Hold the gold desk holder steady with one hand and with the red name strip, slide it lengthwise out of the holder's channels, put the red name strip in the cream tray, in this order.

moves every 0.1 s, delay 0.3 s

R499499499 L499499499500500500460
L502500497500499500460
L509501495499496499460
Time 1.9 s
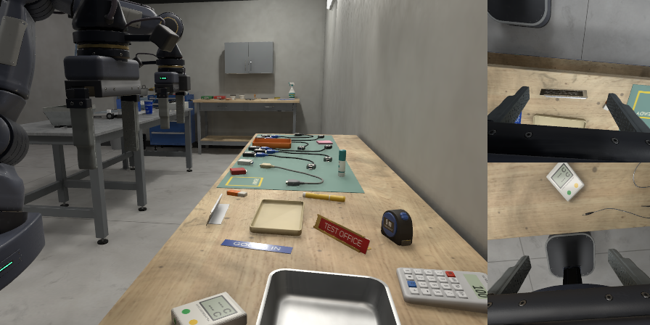C512 R455526374500600500486500401110e390455331 L455528486500600500514500599110e379452472

L521502489498492498500
L534504483496487497500
L546507477495482497460
L555509473493477497469
L559511471492475497500
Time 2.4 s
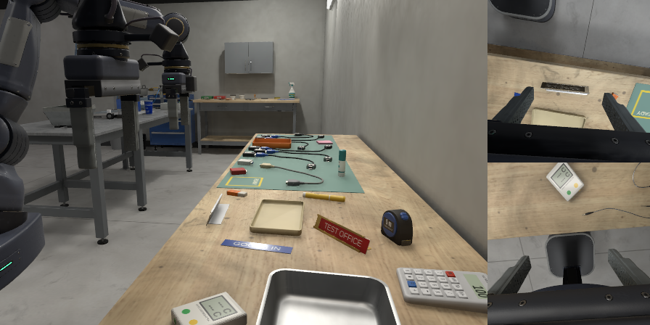C512 R455526374500600500486500401110e390455331 L461529483501600498507502600090e383453472

L559511471491474496500
L559513471490472497500
L559514472489471498500
L555515474488471499500
L551515476488471499500
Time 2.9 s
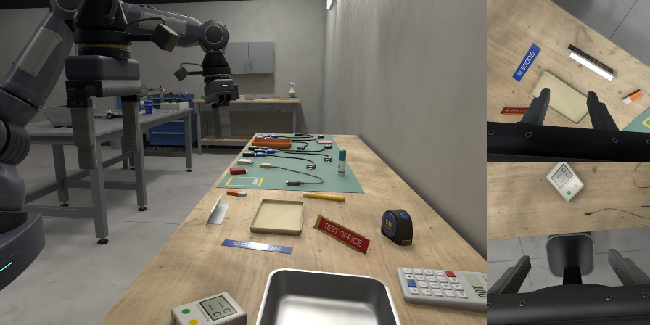C512 R455526374500600500486500401110e390455331 L490535469509599487465516592052e405461471

L548515477487471500500
L544516479486472501500
L540517483486472501500
L536518485486472502500
L533518486485472503500
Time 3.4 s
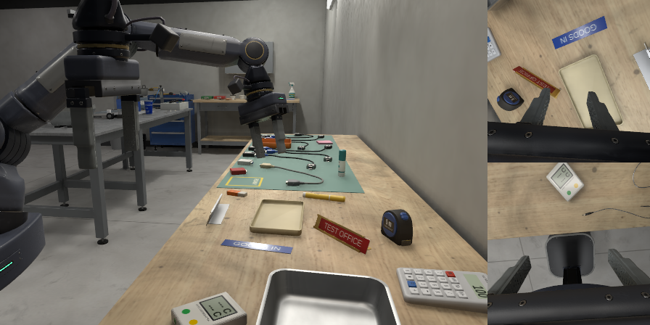C512 R455526374500600500486500401110e390455331 L518543456519594473425532558052e427475466

L529519488484473504500
L525519490483474505500
L522520491483474506500
L517520493483476506500
L513519494484478506500
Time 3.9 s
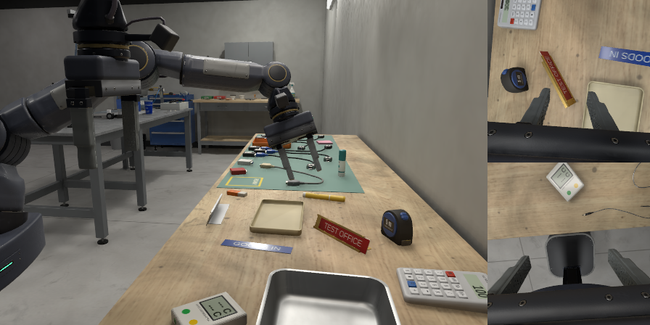C512 R455526374500600500486500401110e390455331 L535553449529587461407535507052e439491463

L508516497486482505500
L504513498489486505500
L502509499492490504500
L501506499494493502500
hold
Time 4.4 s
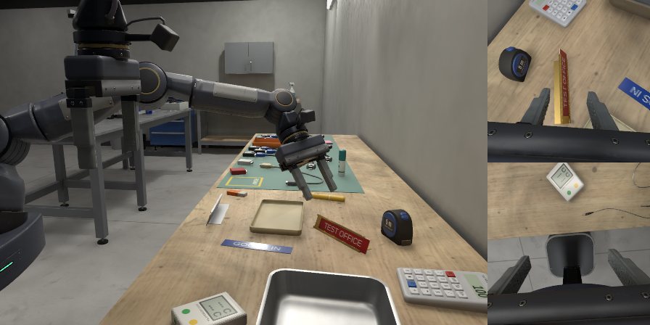C512 R455526374500600500486500401110e390455331 L543563446537578450409520463052e444503465

L498500499499499500500
hold
hold
hold
hold
hold
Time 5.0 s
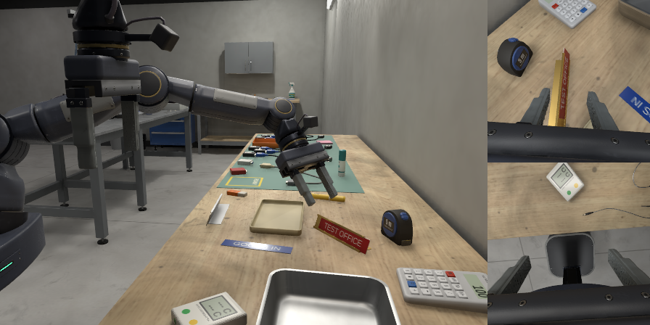C512 R455526374500600500486500401110e390455331 L544566446539576448412514454052e444505466

L498497499
L497497499
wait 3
L500506501
L500514502
L501523503
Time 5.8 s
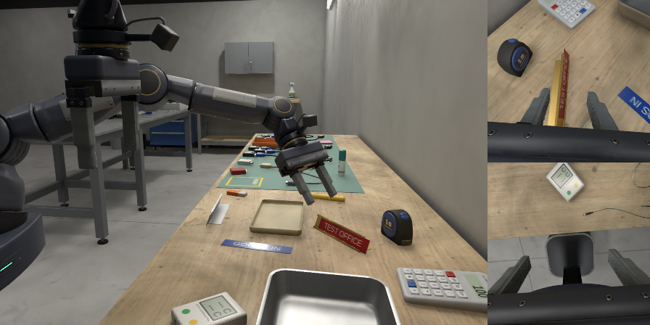C512 R455526374500600500486500401110e390455331 L543565446539576448412514454052e444504466

L502525503
L502524502
L501519501
L500512500
L499506500
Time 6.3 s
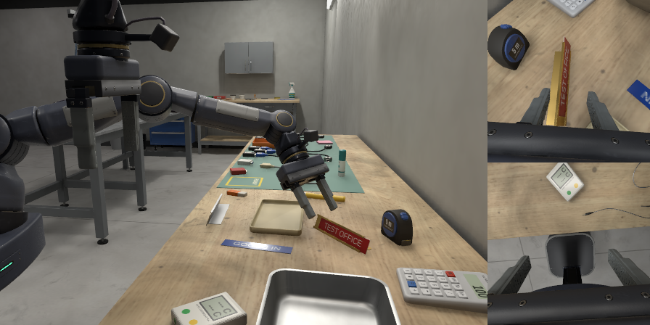C512 R455526374500600500486500401110e390455331 L545575447539576448412514454052e446510467

hold
hold
L499499500
L499499500500499500460
L498500499500499500460
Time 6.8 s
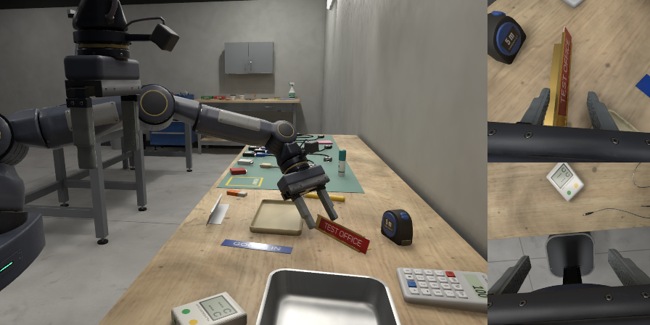C512 R455526374500600500486500401110e390455331 L545580448539576448412514454052e447515467

L498499499500500500460
L499498499500500500460
L499499499500500500469
hold
hold
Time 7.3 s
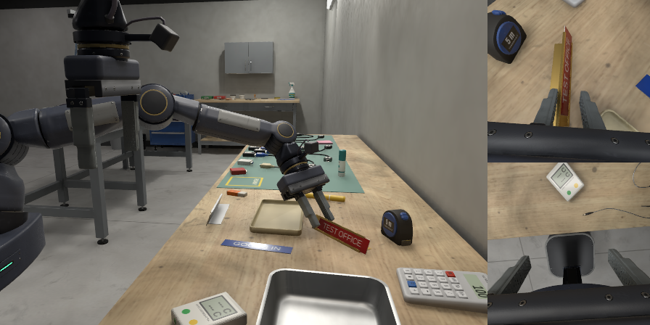C512 R455526374500600500486500401110e390455331 L545580448539576448412514454023e447515467

hold
L498499500
hold
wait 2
R502502502501497500460 L499494499
R507504506502494501460 L497487499
